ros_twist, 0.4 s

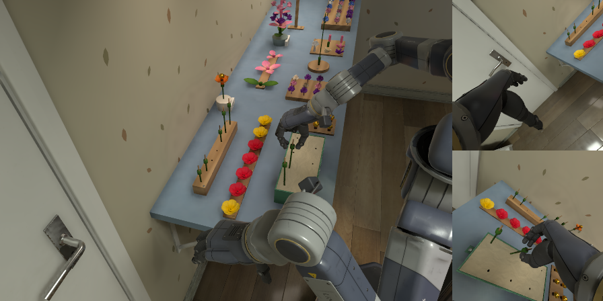R 439 -49 163, 0 0 -100, 97 25 0, 20, tips 15 29 125, 23 64 125, 6 64 125, -10 41 66, -21 39 59. L 334 422 303, 0 0 -100, -100 0 0, 96, tips 15 12 123, 21 -106 124, 4 -106 125, -13 -107 122, -28 -104 102. Base. Camera 148 676 872, 43 -59 -69, -84 -54 -6

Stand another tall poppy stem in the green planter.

right_twist: {linear: {x: 0.026, y: -0.006, z: 0.093}, angular: {x: 0.00, y: 0.00, z: 0.00}}
right_gripper: {position: 0.020}
right_thumb: {thumb_x: 0.000, thumb_y: 0.000, thumb_z: 0.000}
right_index: {index_x: 0.000, index_y: 0.000, index_z: 0.000}
right_middle: {middle_x: 0.000, middle_y: 0.000, middle_z: 0.000}
right_ring: {ring_x: 0.000, ring_y: 0.000, ring_z: 0.000}
right_little: {little_x: 0.000, little_y: 0.000, little_z: 0.000}
left_twist: {linear: {x: 0.000, y: 0.000, z: 0.000}, angular: {x: 0.00, y: 0.00, z: 0.00}}
left_gripper: {position: 0.096}
left_thumb: {thumb_x: 0.000, thumb_y: 0.000, thumb_z: 0.000}
left_index: {index_x: 0.000, index_y: 0.000, index_z: 0.000}
left_middle: {middle_x: 0.000, middle_y: 0.000, middle_z: 0.000}
left_ring: {ring_x: 0.000, ring_y: 0.000, ring_z: 0.000}
left_little: {little_x: 0.000, little_y: 0.000, little_z: 0.000}
cmd_vel: {linear: {x: 0.000, y: 0.000}, angular: {z: 0.000}}
